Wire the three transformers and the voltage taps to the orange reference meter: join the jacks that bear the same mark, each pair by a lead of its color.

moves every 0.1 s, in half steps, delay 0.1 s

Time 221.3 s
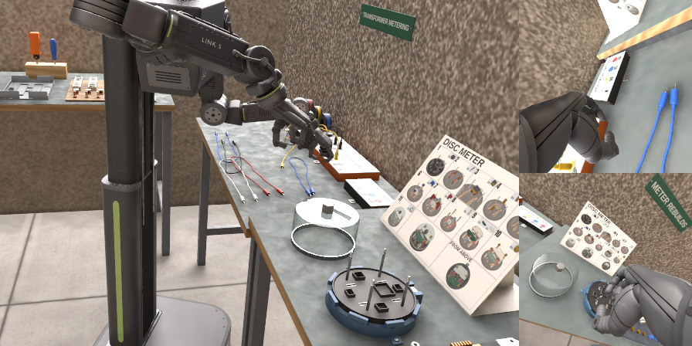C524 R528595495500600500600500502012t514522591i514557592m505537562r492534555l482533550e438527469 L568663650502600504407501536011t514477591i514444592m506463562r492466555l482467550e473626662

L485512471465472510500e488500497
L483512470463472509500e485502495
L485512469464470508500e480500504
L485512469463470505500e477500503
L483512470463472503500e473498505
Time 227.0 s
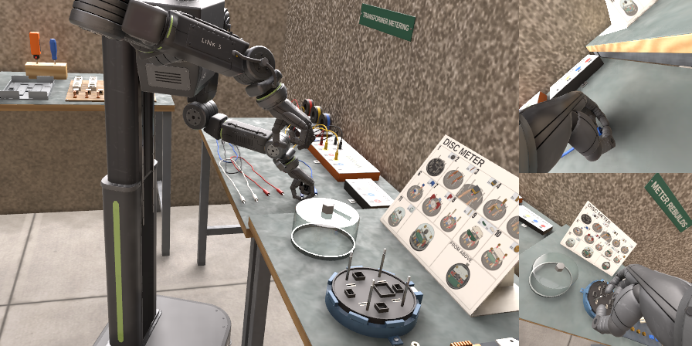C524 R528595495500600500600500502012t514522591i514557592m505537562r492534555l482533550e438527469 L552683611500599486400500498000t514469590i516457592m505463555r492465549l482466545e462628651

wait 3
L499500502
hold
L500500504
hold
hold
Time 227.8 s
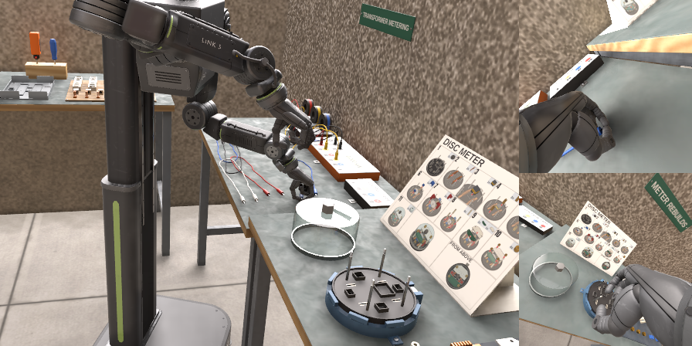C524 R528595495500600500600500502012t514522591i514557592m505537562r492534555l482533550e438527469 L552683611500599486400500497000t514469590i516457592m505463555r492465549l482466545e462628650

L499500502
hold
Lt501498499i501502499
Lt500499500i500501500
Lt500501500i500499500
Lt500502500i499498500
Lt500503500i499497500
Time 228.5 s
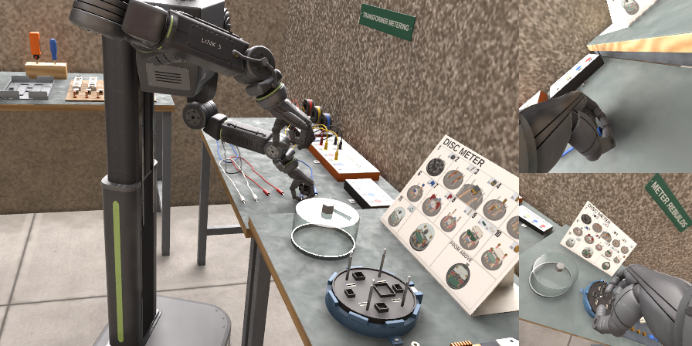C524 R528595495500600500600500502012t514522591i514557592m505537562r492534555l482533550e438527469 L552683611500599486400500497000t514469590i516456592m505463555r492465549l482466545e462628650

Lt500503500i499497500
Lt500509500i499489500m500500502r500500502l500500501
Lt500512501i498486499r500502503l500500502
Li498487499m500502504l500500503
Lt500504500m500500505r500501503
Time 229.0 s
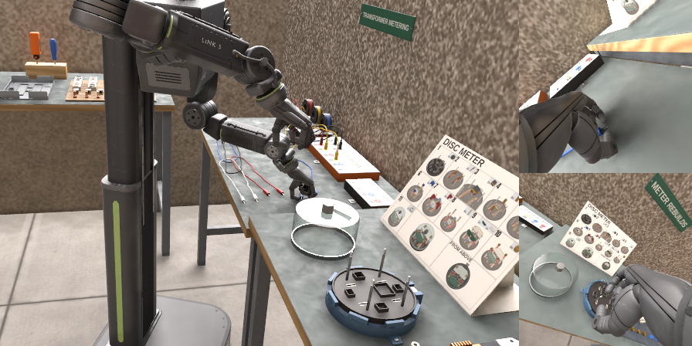C524 R528595495500600500600500502012t514522591i514557592m505537562r492534555l482533550e438527469 L552683611500599486400500497010t514478590i515446591m505463556r492466551l482466546e462628650

L498494504i500501500e501498507
L499482506498498499500i500504501m500499503l500500501e506498525
L503470517492498499500t500499500r500499502l500501502e513494550
L510466535483496499500t500497500e516490571
L519468555472494498500t500496500
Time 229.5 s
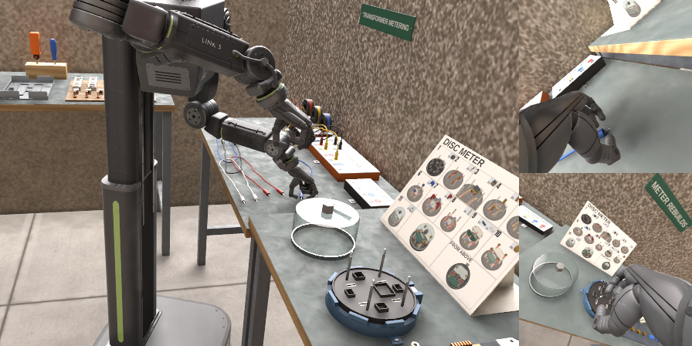C524 R528595495500600500600500502012t514522591i514557592m505537562r492534555l482533550e438527469 L552681612500599485400500497016t514481590i514443592m505464562r492467554l482466549e463628654

L525474571466494498500
L530480579460492497500
L531484582458492496500
L528486579462492496500
L523488565469494497500
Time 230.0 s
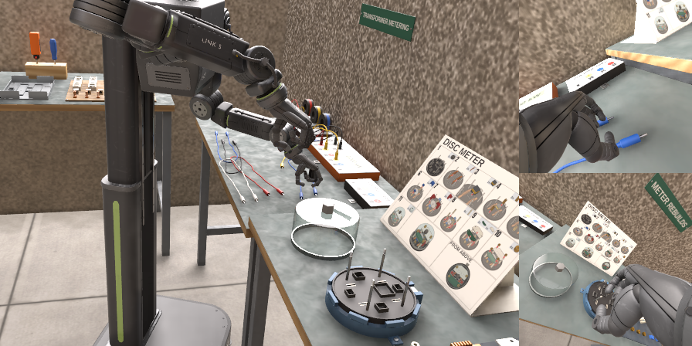C524 R528595495500600500600500502012t514522591i514557592m505537562r492534555l482533550e438527469 L558676625503592461400500492012t514478590i514443592m505464562r492466555l482467550e466624671

L516490547477496498500
L508494526
hold
hold
hold
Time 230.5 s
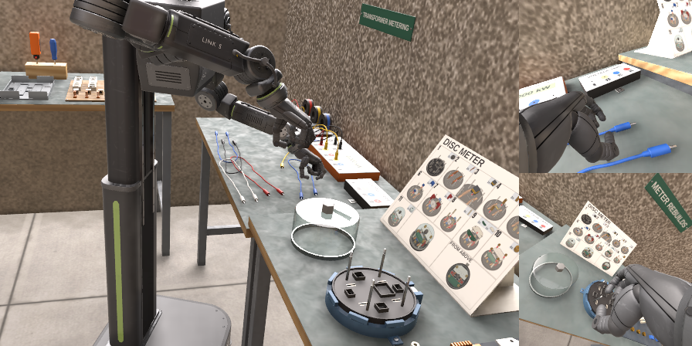C524 R528595495500600500600500502012t514522591i514557592m505537562r492534555l482533550e438527469 L562674634505585447401500489012t514478590i514443592m505464562r492466555l482467550e468619682

hold
hold
L507518484500508500500
L517538468500514500500
L519552463500516500500
L514554469500514500500
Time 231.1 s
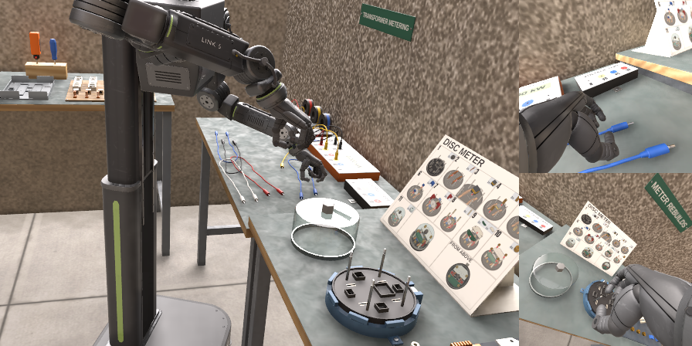C524 R527595495500600500600500502012t514522591i514557592m505537562r492534555l482533550e438527469 L563677631504585447400500493012t514478590i514443592m505464562r492466555l482467550e472619681

L507538484
hold
hold
hold
L497504501500500500500i500502500
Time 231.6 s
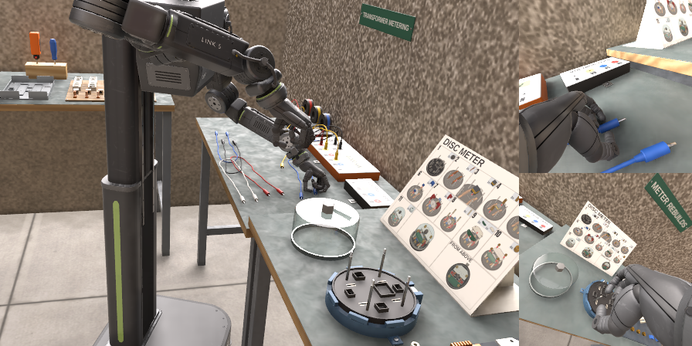C524 R527595495501600500600499502012t514522591i514557592m505537562r492534555l482533550e438527469 L565683627501585447400500499011t514477590i514444591m505464562r492466555l482467550e478620679

Lt500497499i501505498m500500498r500500498l501500499
Lt500494498i501507497m500500497l501500498
Lt500494498i501505498r500500497
Lt499502502i499495502m500500502r500500502l500500501
Lt499505503i499494503
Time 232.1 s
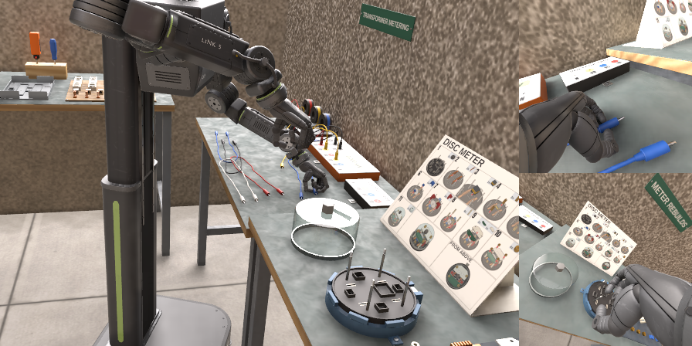C524 R528595495500600500600500502012t514522591i514557592m505537562r492534555l482533550e438527469 L565684627501585447400500499004t515473588i515450589m505464559r492466553l482467548e478620679

Lt499504502i500502502
Li500503501
Li500504501
Li500504500
Li500504500
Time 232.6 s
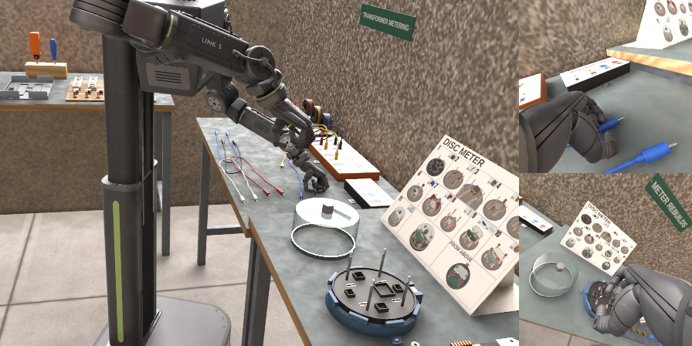C524 R528595495500600500600500502012t514522591i514557592m505537562r492534555l482533550e438527469 L565683627501585447400500499007t515476590i515449591m505464562r492466556l482467550e478620679

Li500505500
Li500504501
Li500504501
Lt499498500i500501499
Lt500494498i501504497m500500498r500500498l500500499
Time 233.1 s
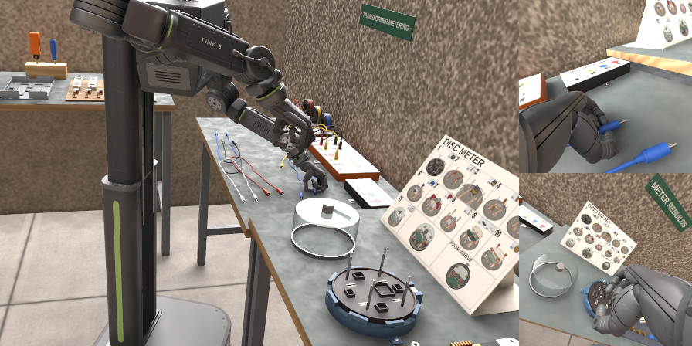C524 R528595495500600500600500502012t514522591i514557592m505537562r492534555l482533550e438527469 L565683627501585447400500499005t515477590i516454592m505464562r492466556l482467550e478620679

Lt501490497i502507495m500500497l500500498
Lr500500497
L497498501i501508496m500500497l501500498
L497490501t500492497m500500497r500500498l501500498
L497478501r500500498
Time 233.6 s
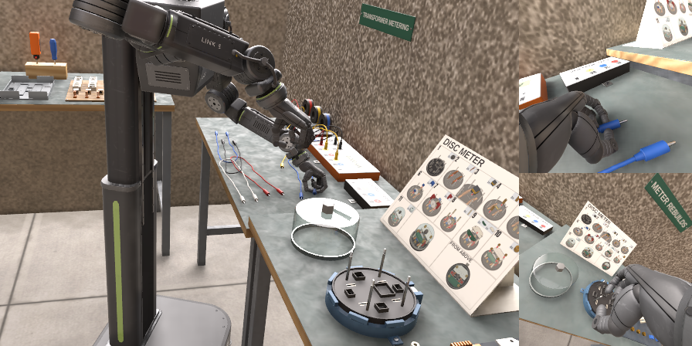C524 R527595495500600500600500502012t514522591i514557592m505537562r492534555l482533550e438527469 L565684627501585447400500499002t515474590i518454591m505464559r492466553l482467548e478620679

L497464501t500494498i500506497m500500497r500500498l500500498
L497456501t500497499i499504498r500500498l500500498
L499452502i500504498r500500498
L499458502m500499499r499499498l500499499
L499472502
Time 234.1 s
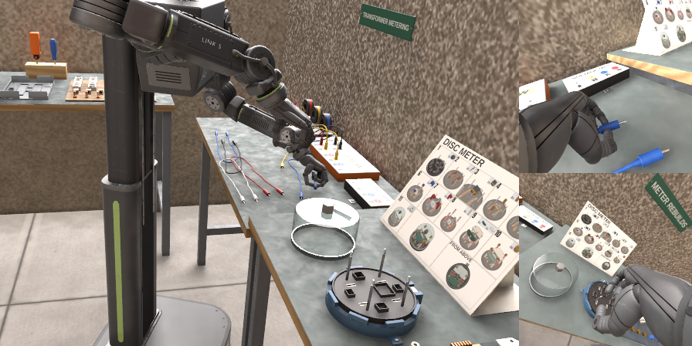C524 R528595495500600500600500502012t514522591i514557592m505537562r492534555l482533550e438527469 L565677627501585447400500499002t514474590i516454592m505464555r492466550l482467545e476619680

hold
hold
hold
L505490509507504499500
L510480518516508499500t501494498i501507497r500499500
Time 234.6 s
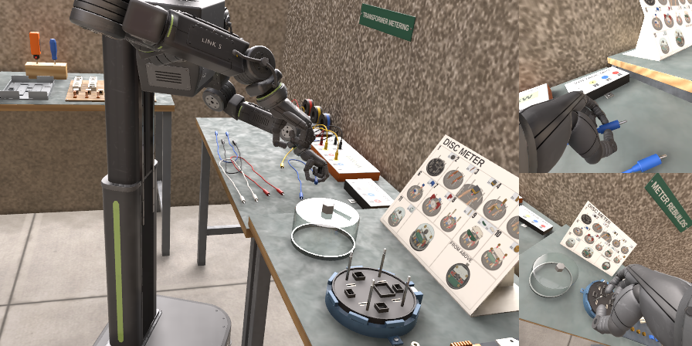C524 R528595495500600500600500502012t514522591i514557592m505537562r492534555l482533550e438527469 L565673627500585447400500499003t514474590i516454592m505463554r491466549l482466544e475619681

L518470528528512497500t501493497i501508496r500499499l500499499
L523466537537516497500t501492496i501509495m500500499
L527466541542518495500t501491496
L527468543542520495500r500499499l500500499
L527470543543520493500
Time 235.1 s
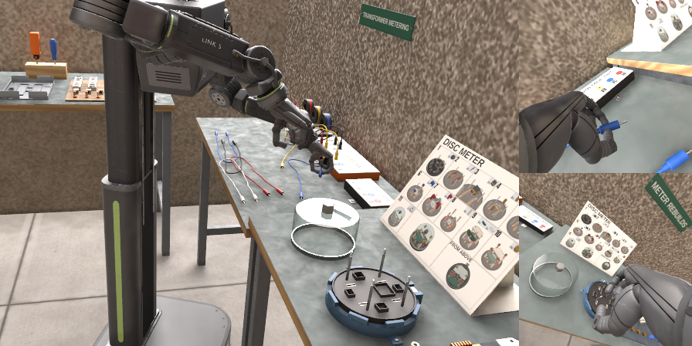C524 R528595495500600500600500502012t514522591i514557592m505537562r492534555l482533550e438527469 L569667634498595468400501509003t514474590i516455592m505463553r491465548l482465543e480616685

L527470543543518493500
L525474542544518491500
L525476542543518489500
L525478542541518488500
L525478542542518486500
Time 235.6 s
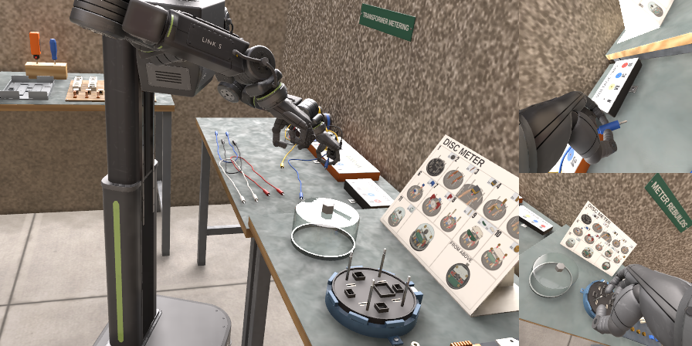C524 R528595495500600500600500502012t514522591i514557592m505537562r492534555l482533550e438527469 L575662644502600500403502524003t514474590i516455592m505463553r492464547l482465543e487612689

L525478542542518486500
L525480542540518485500
L525480542541518483500
L522482543539518482500
L522482543540518481500
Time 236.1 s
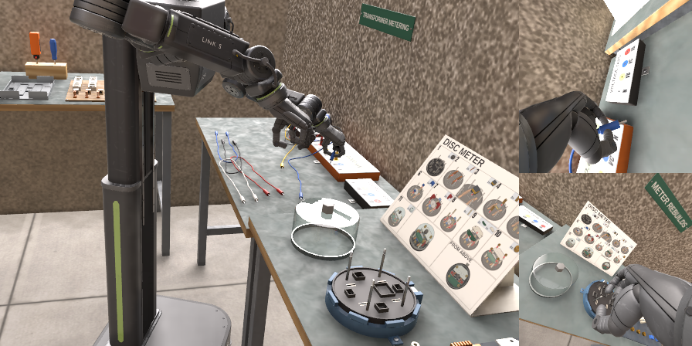C524 R528595495500600500600500502012t514522591i514557592m505537562r492534555l482533550e438527469 L581658654515595528407504538003t514474590i516455592m505463553r492464547l482465543e491608692

L522484543538518480500
L523484546539518478500
L523484546537516477500
L523484546538516475500
L521484545536518475500
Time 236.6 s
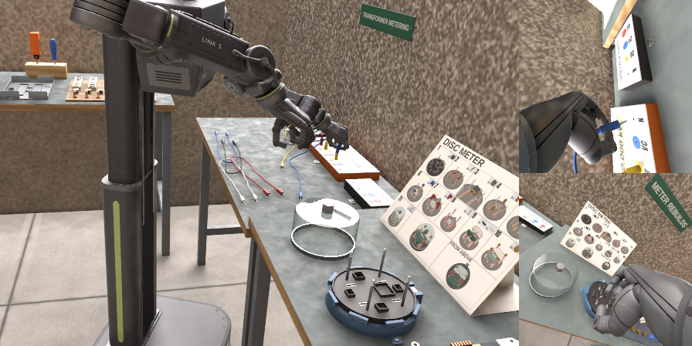C524 R528595495500600500600500502012t514522591i514557592m505537562r492534555l482533550e438527469 L588654664534579550414505551003t514474590i516455592m505463553r492464547l482465543e491605694

L521486545536518475500
L521492545534516474500
L519516540529514476500
L516544532523512479500
L509562519515508487500t501490496i502510494
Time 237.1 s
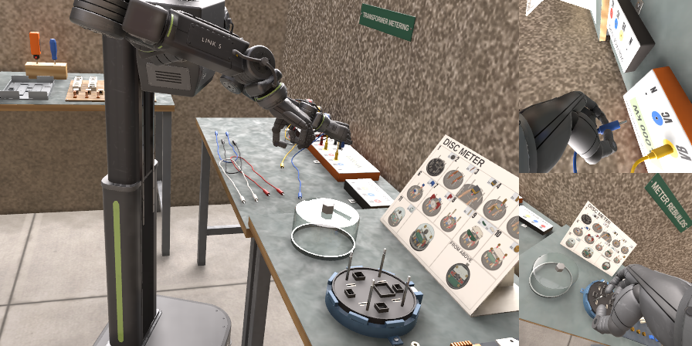C524 R528595495500600500600500502012t514522591i514557592m505537562r492534555l482533550e438527469 L593653674554557562422507562003t514474590i516455592m505463553r492464547l482465543e489605695

L503562508t501488495i502512493
L497544501t501486494i503513492e500520476
L496524500t501487494i502512492m500499499r500500499e503508488
L497508501t501491496i501508495e503502497
hold
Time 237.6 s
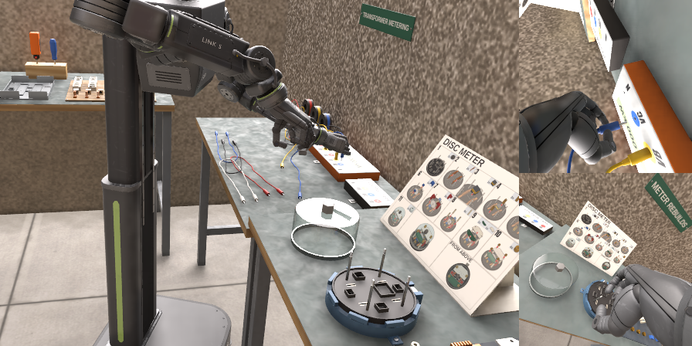C524 R528595495500600500600500502012t514522591i514557592m505537562r492534555l482533550e438527469 L594663676558552563424507564003t513474591i516455592m505462553r492464547l481465543e487611689

hold
hold
hold
hold
hold
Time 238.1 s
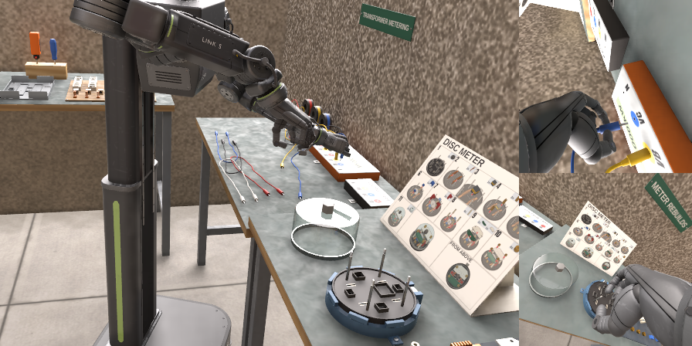C524 R528595495500600500600500502012t514522591i514557592m505537562r492534555l482533550e438527469 L594663676558552563424507564003t513474591i517455592m505462552r492464547l481465543e488612689

L496498500
hold
hold
hold
L500500500496500494500
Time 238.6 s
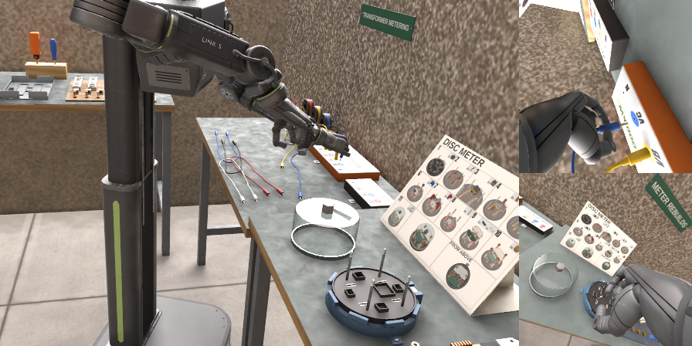C524 R528595495500600500600500502012t514522591i514557592m505537562r492534555l482533550e438527469 L594663675558552563424507564003t513474591i517455592m505462552r492464547l481465543e487611689

L500502500495500487500t503491496
L498504499493498481500
L495506502493498481500
L495506502495498487500t502490496i500509495
Lt502491496i500508495
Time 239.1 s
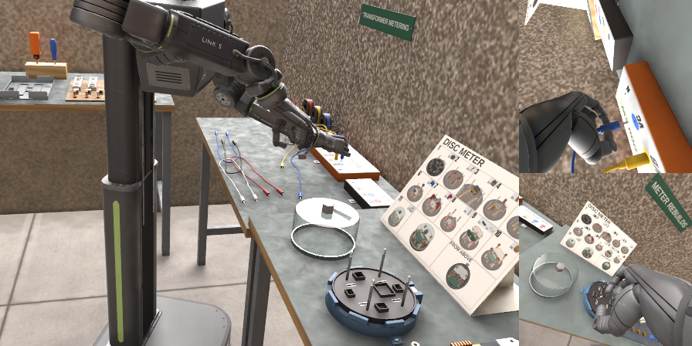C524 R528595495500600500600500502012t514522591i514557592m505537562r492534555l482533550e438527469 L594663675562549561424517563003t514474591i517455592m505462552r492464547l481465543e484616685

L497500501499500497500
L500498500
hold
hold
hold
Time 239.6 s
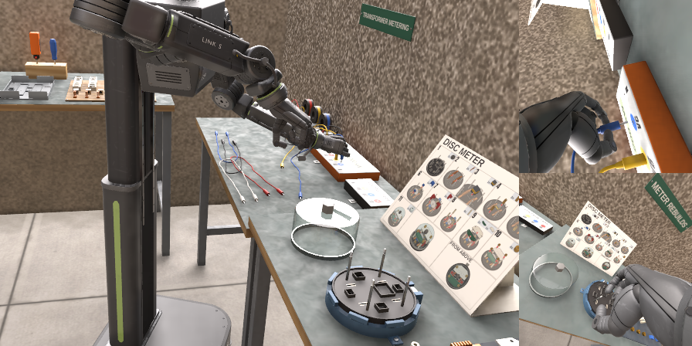C524 R528595495500600500600500502012t514522591i514557592m505537562r492534555l482533550e438527469 L594664675563548561425519563003t514474591i517455592m505462552r492464547l481465543e483617682

L498502504
L498504504
L498506504
L498508504
L499508502
L497508501
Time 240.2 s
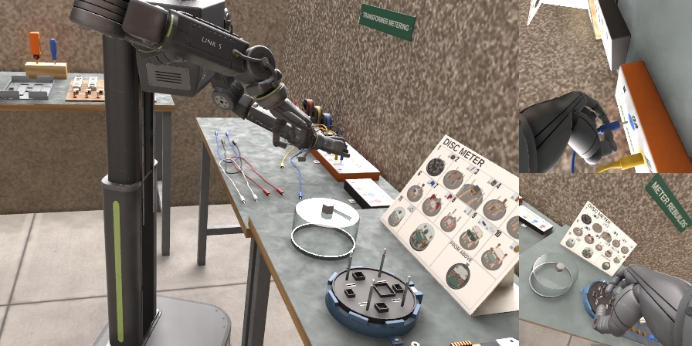C524 R528595495500600500600500502012t514522591i514557592m505537562r492534555l482533550e438527469 L594665676563548561425519563003t514474591i517455592m505462552r492464547l481465543e483618682

L498508499
L497508501
L498506499506500501500
L499502497510500502500
hold
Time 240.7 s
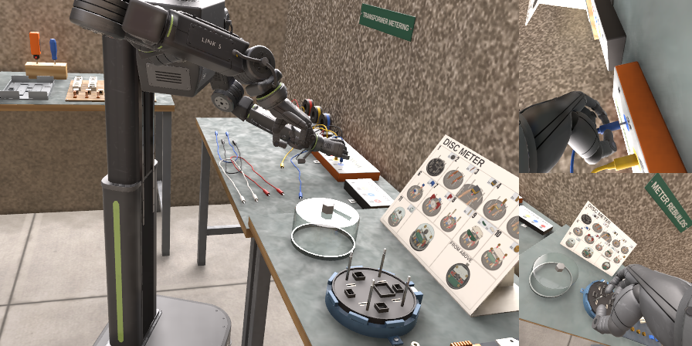C524 R528595495500600500600500502012t514522591i514557592m505537562r492534555l482533550e438527469 L594666676563547561425518563003t514474591i517455592m505462552r492464547l481465543e483618680

L500500500505500502500t503491496
L499500502
hold
hold
Lt504488494i501510494
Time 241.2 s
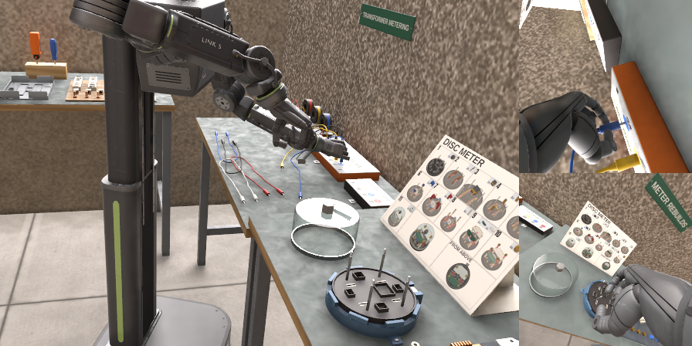C524 R528595495500600500600500502012t514522591i514557592m505537562r492534555l482533550e438527469 L594667675562546564424514564003t514474591i517455592m505462552r492464547l481465543e484618680

L498502504t504485492i502513491
L498506504498500499500t504484491
L499508502495500498500t504481489i503516489
L499512502489498495500t504478487i504518487
L499516502484498493500t505476485i505520484
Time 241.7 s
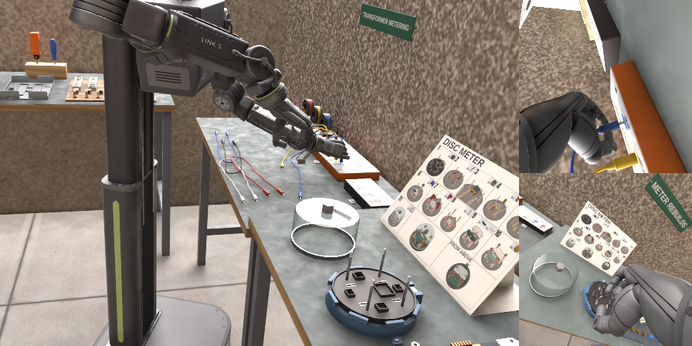C524 R527595495500600500600500502012t514522591i514557592m505537562r492534555l482533550e438527469 L594667676563546563425515564003t514474590i516455592m505462552r492464547l481465543e484618680

L497520501479500493500t506474482i506522481
L497524503477500494500t507472479i506524478
L497524503480500495500t509471478i507524477
L499520502t509472478
Li507525476
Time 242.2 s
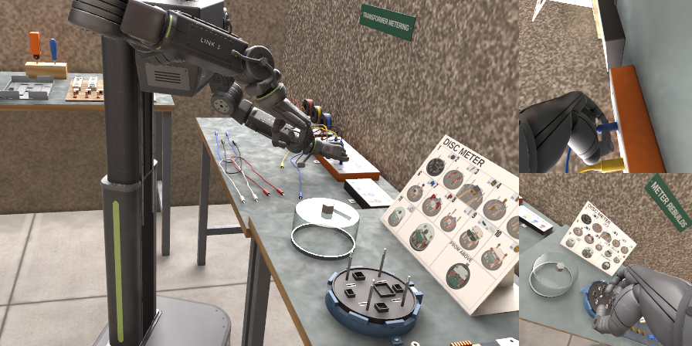C524 R527595495501600500600499502012t514522591i514557592m505537562r492534555l482533550e438527469 L594670676565551557425527561001t510472590i516455592m505462552r492464547l481465543e483620676

L499514502499500502500t509472479i507527475
L500506500511500505500
L501498498523500508500
L501494498523500508500e493508486
hold
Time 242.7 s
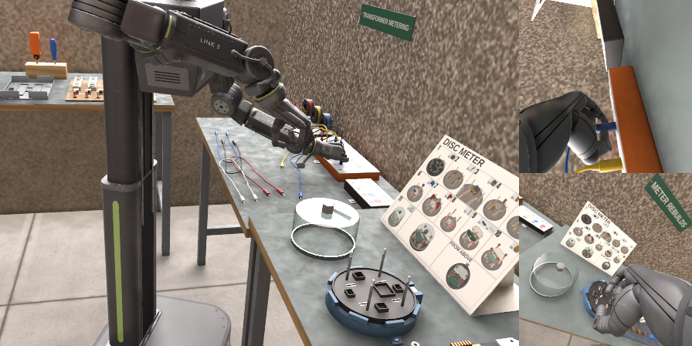C524 R527595495500600500600500502012t514522591i514557592m505537562r492534555l482533550e438527469 L594670676564550559425524561000t509470589i516454592m505462552r492464547l481465543e483621675

hold
hold
hold
Lt509474480i507527476
L499496502t507477484i505524481
L499494502t506481488i504521485m500500499r500499499l500499499
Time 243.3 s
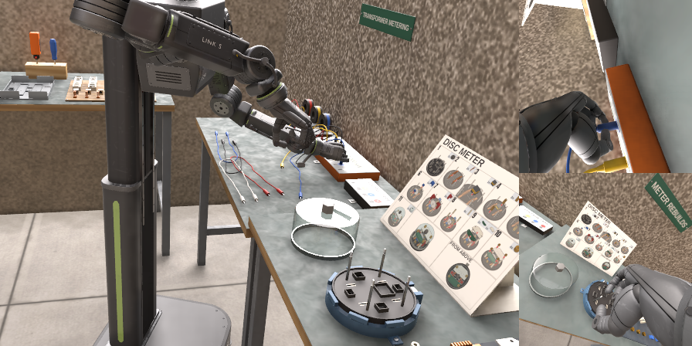C524 R528595495500600500600500502012t514522591i514557592m505537562r492534555l482533550e438527469 L594670676563548562424519563000t511471590i516454592m505462552r492464547l481465543e482622674

L499492502t505485492i503517490
L499492502t504489495i502512493
L499492502t503491496i501509495
Lt502492496i501508496m500500501
Lt502493496i500507496r500500501l501501501
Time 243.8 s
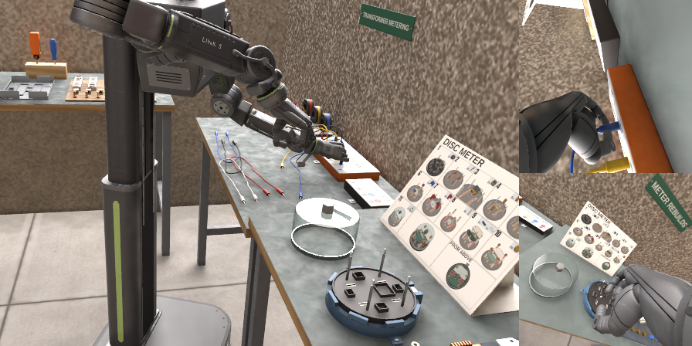C524 R528595495500600500600500502012t514522591i514557592m505537562r492534555l482533550e438527469 L594669675563548562424519563002t513473591i517455592m505462551r492463546l481464542e482621675

Lt501493497i499506497m500500502r500501501
Lt500494497m500501502r500501502l501501502
Li501505497m500501502r500501502
L497496501t500495498i500504498
L490494493t500498499i500501499m500499500r500500499l500500499
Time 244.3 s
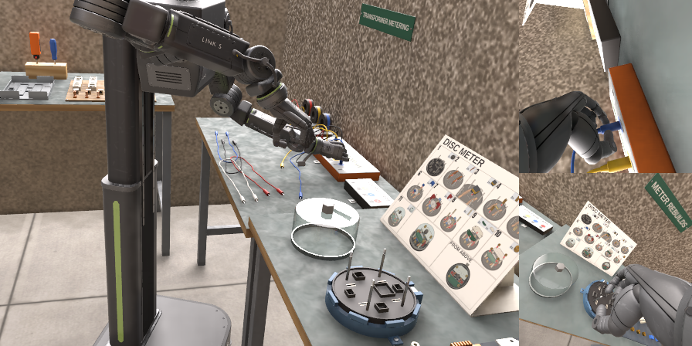C524 R528595495500600500600500502012t514522591i514557592m505537562r492534555l482533550e437527469 L594669676563547562424519563003t514474591i516455593m505463554r492464548l482465544e482621675

L481486485t500501500i500499500m500499499
L469466472t500501500i500499500
L459446464497500501500t500503500i500498500m500500499
L455436455492498507500t500505500i499492500m500501502r500500501l500500501
L453438450484496517500t500506500i499489499m500501505r500501503l500501504
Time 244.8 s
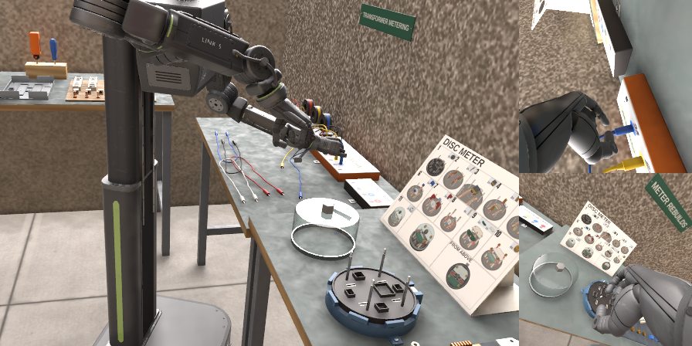C524 R528595495500600500600500502012t514522591i514557592m505537562r492534555l482533550e438527469 L589662671563548562424519562007t514476591i516453593m505462553r492464547l482465542e478620679

L457460450473494525500t500502500i498492499
L462482454469492530500t501499499i499496499m500500505r500501505l501502504
L464498457466490531500t500497499m500500504r500501504l501502503
L468504459464490530500m500500504r500500503
L468506459464490530500t500499500r500500502
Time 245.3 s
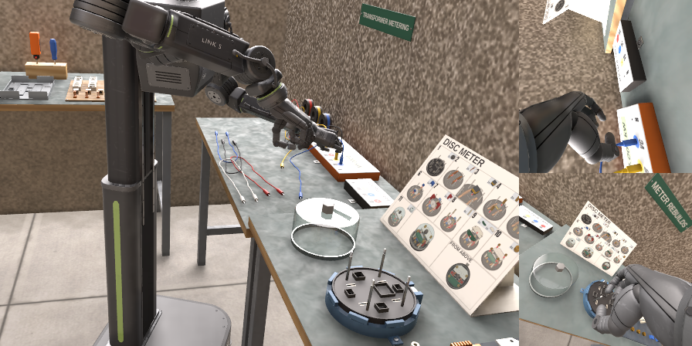C524 R528595495500600500600500502012t514522591i514557592m505537562r492534555l482533550e438527469 L580657660548570553418516554013t514478590i514444592m505463560r492466553l482468548e477615687

L469508462463490527500r500500502l500500501
L469508462463488527500
L468510464462488525500
L469510462461488524500l500499501
L468510464461488524500
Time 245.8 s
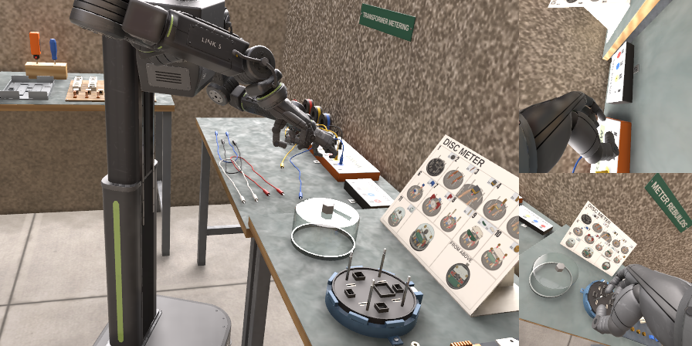C524 R528595495500600500600500502012t514522591i514557592m505537562r492534555l482533550e438527469 L573659651528590534411512543012t514478591i514444592m505463562r492466555l482468549e478615688

L470510464461488522500
L470512464460486521500e496502498
L468514464460486521500
L468514464459486518500
L467514465459486518500
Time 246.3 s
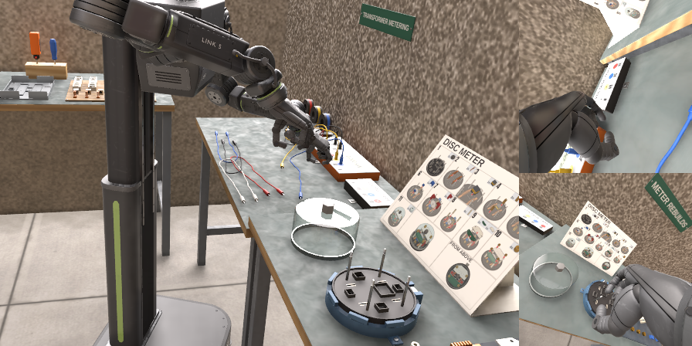C524 R528595495500600500600500502012t514522591i514557592m505537562r492534555l482533550e438527469 L566662642511599508405508531012t514478591i514444592m505463562r492466555l482467550e477615687

L469512466459486517500
L469512466458486516500
L467514465458486514500
L467514465457484511500
L467516465457484511500
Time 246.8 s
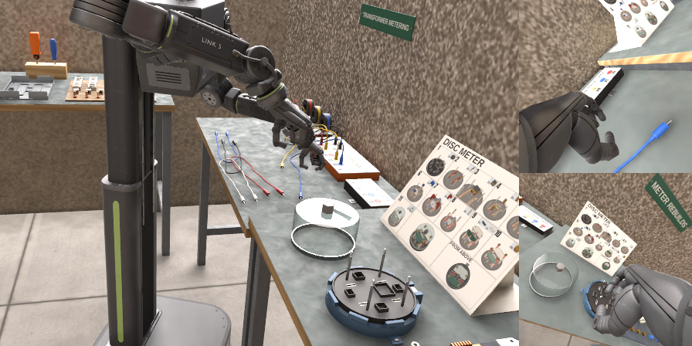C524 R528595495500600500600500502012t514522591i514557592m505537562r492534555l482533550e438527469 L559665633499597477402504519012t514478591i514444592m505463562r492466555l482467550e472617685

L467518465457484511500
L468524468460484510500
L474534475468488507500
L481540483476492504500
L489532491
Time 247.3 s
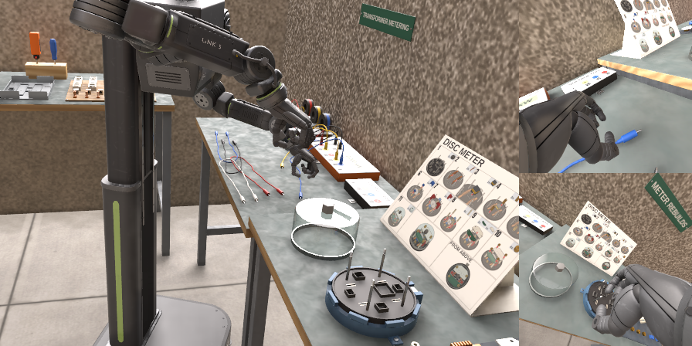C524 R528595495500600500600500502012t514522591i514557592m505537562r492534555l482533550e438527469 L553671625496587451400500508012t514478591i514444592m505463562r492466555l482467550e466619682

L495518498
hold
hold
hold
L497518483500498500500
L495538467500496500500
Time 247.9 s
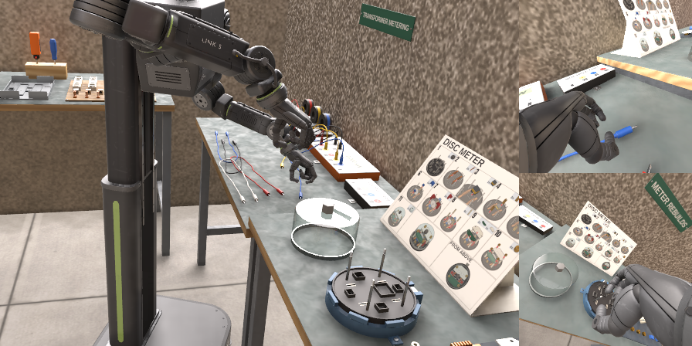C524 R528595495500600500600500502012t514522591i514557592m505537562r492534555l482533550e438527469 L552674624496585447400500507012t514478591i514444592m505463562r492466555l482467550e465619682

L495554463
L495552472
L496536485
L496518494
hold
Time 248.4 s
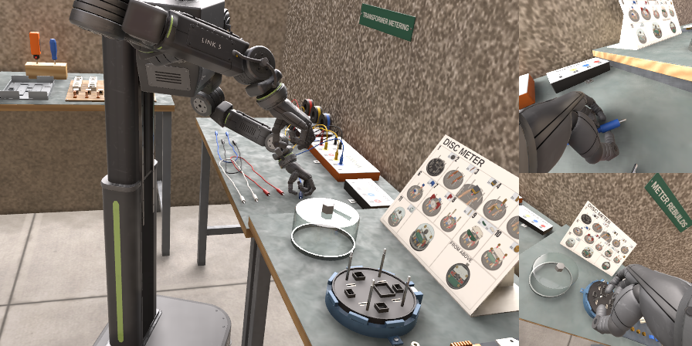C524 R528595495500600500600500502012t514522591i514557592m505537562r492534555l482533550e438527469 L551683618497585447400500505012t514478591i514444592m505463562r492466555l482467550e466623674

hold
Lm500501500
Lt500498500i500503500
Lt500495500i500505500
hold
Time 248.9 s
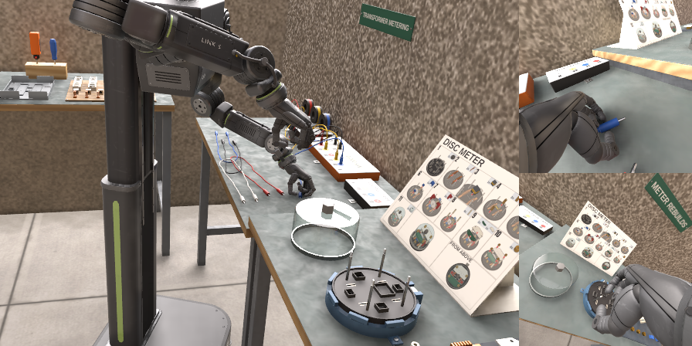C524 R527595495500600500600500502012t514522591i514557592m505537562r492534555l482533550e438527469 L551683618497585447400500505011t514477590i515444591m505464562r492466555l482467550e466623674

Li501505500
Li501504500
Li500504500
Lt499503500i500504500
Lt500500499i500501499
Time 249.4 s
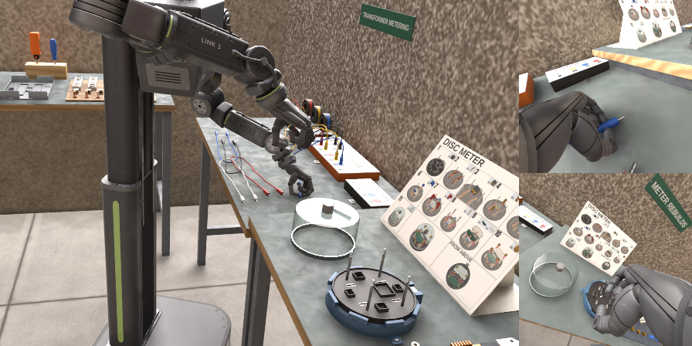C524 R527595495500600500600500502012t514522591i514557592m505537562r492534555l482533550e438527469 L551683618497585447400500505003t515473590i515451591m506464562r492466555l482467550e466623674

Lt500496498i501504498m500499499r500500498l500500498
Lt500492497i501506497m500500497
Lr500500497l501500498
L499492502t500492497i501507497m500500497l501499498
L499482502m500500497r500500498
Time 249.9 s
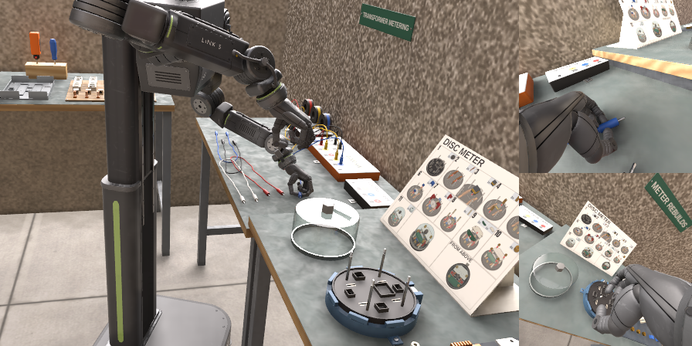C524 R528595495500600500600500502012t514522591i514557592m505537562r492534555l482533550e438527469 L551684618497585447400500505002t515473589i516453590m506464559r492466553l482467548e466623674

L499468502t501494498i501506497r500500498l500500498
L499458502t501496499i501503499m500500497r500500498l500500498
L497454503t501497499r500500498
L497454501m500499498l500499498
L499468502r499499499
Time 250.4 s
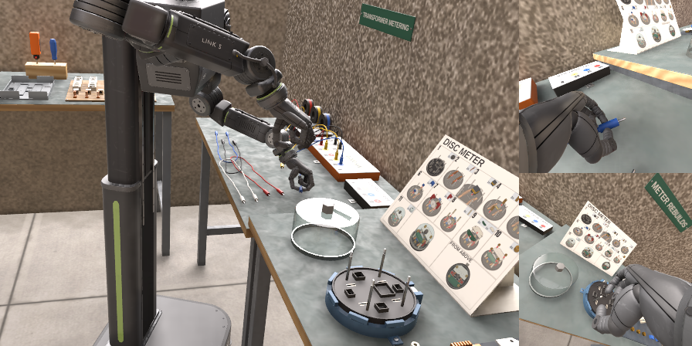C524 R528595495500600500600500502012t514522591i514557592m505537562r492534555l482533550e438527469 L551677618497585447400500505002t515472590i516452591m506464555r492466550l482466545e464622675

hold
hold
L497498501
hold
L499496502t501496499i500504498m500500501r500499500
L508490501507504499500t501493498i500507497m499500500r500499499
